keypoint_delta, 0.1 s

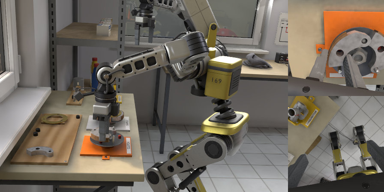R 15 218 1552, 0 100 0, 54 0 84, 110. L -102 445 938, 0 100 0, 14 0 99, 30. Base. Camera 502, 2 31 95, 100 -7 0

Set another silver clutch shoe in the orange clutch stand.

R500500500 L500505500499500490501500510 B500500500
